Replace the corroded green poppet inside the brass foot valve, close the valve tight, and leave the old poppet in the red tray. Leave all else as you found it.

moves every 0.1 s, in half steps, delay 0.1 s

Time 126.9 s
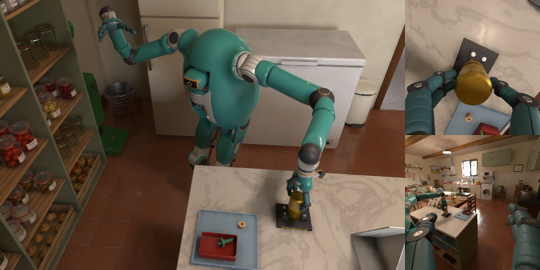C539 R404631591539507408408499461126t500425646i512574647m488574647e395695672 L585733444500600500543500410058t500538645i512463646m488463646e613669514

L500500500500392500500
L500500500501390498500
L500500500501392498500e497508497
L500500500498392499500
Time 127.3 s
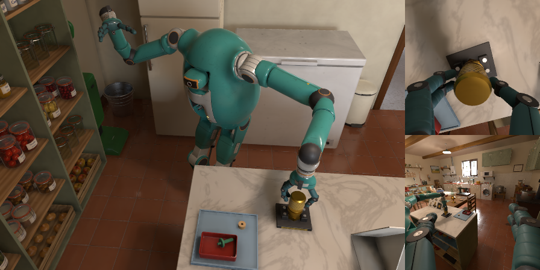C539 R404631591539507408408499461126t500425646i512574647m488574647e395695672 L585732444500600500596500471058t500538645i512463646m488463646e613670513

L500500500498390499500
L500500500500394500500
L500500500500410500500
L500500500500430500500
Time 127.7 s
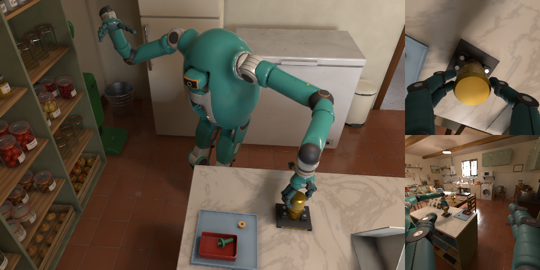C539 R404631591539507408408499461126t500425646i512574647m488574647e395695672 L585733444500600500587500549058t500538645i512463646m488463646e613670513

L500500500500450500500
L500500500500468500500
L500502500500484500500
hold
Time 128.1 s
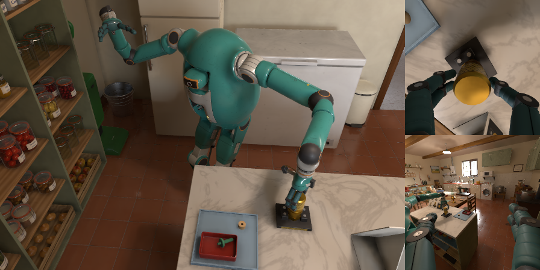C539 R404631591539507408408499461126t500425646i512574647m488574647e395695672 L585732444500600500566500575058t500538645i512463646m488463646e613671513

L500500500
hold
Lt500496500i500504500m500504500
Li500505500m500505500
L500500500500502500500t500495500
Lt500496500i500504500m500505500
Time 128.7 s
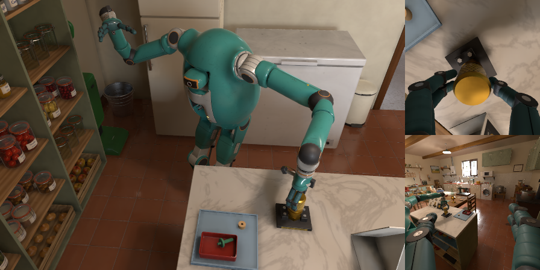C539 R404631591539507408408499461126t500425646i512574647m488574647e395695672 L585733444500600500566500575052t500535645i512466646m488466646e613671513

L500500500500504500500t500494500i500504500
L500500500500520500500t500481495i500514497m500514497
L500500500500538500500t500470490i500523494m500523494
L500500500500558500500
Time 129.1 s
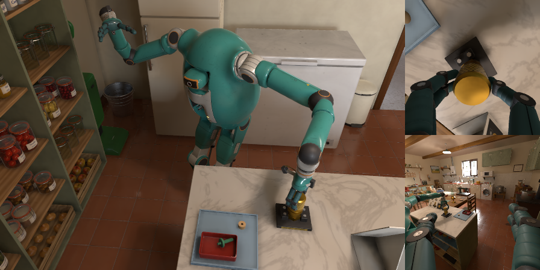C539 R404631591539507408408499461126t500425646i512574647m488574647e395695672 L585733444500600500574500568048t500533645i512468646m488468646e613670514

L498500499500576500500t500473491e498504499
L498500499500592500500t500476492i500519495m500520495
L498500499502604501500t500478494i500517496m500518496
L500500500502608501500t500479495i500516497m500516497
